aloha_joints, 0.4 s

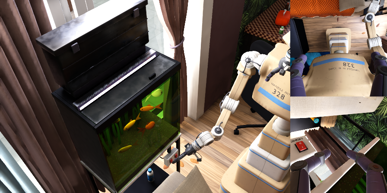R joints 28 3 -18 53 34 -33 -17, 602 -372 806, 71 -41 -57, 69 26 67, 31, tips 0 -24 146, 0 24 147. L joints 157 -15 -127 42 24 114 -14, 284 -11 1395, 0 0 -100, 0 -100 0, 126, tips 0 75 146, 0 -74 147. Torso joints 543. Camera 1317 238 2279, -47 -54 -70, -69 72 -9
[2.746, -0.268, -2.223, 0.726, 0.426, 1.994, -0.244, 1.00, 0.000, 0.075, 0.146, 0.000, -0.074, 0.147, 0.491, 0.047, -0.308, 0.933, 0.590, -0.573, -0.304, 0.25, 0.000, -0.024, 0.146, 0.000, 0.024, 0.147, 0.543]

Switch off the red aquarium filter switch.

[2.745, -0.268, -2.224, 0.725, 0.426, 1.994, -0.245, 1.00, 0.000, 0.075, 0.146, 0.000, -0.074, 0.147, 0.468, 0.070, -0.470, 0.954, 0.762, -0.716, -0.443, 0.25, 0.000, -0.024, 0.146, 0.000, 0.024, 0.147, 0.543]
